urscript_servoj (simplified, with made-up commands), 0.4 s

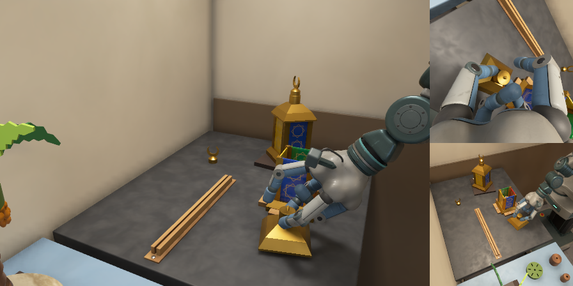R joints -93 119 5 143 -20 -3 64, 443 97 63, 64 6 -77, 8 -100 0, 24, tips 0 -22 158, 47 0 158, 0 21 159, 24 0 99. Torso joints 492. Base. Camera 332 645 414, 41 -84 -36, -90 -44 1
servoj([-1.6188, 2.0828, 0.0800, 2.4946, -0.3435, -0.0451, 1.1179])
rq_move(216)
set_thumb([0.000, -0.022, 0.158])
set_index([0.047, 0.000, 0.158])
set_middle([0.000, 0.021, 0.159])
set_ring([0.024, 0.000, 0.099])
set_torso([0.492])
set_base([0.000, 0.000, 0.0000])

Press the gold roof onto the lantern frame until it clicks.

servoj([-1.6755, 2.1094, 0.0460, 2.4534, -0.3211, 0.0153, 1.1726])
rq_move(240)
set_thumb([0.000, -0.014, 0.154])
set_middle([0.000, 0.003, 0.149])
set_ring([0.023, 0.000, 0.099])
set_base([0.000, 0.000, -0.0002])
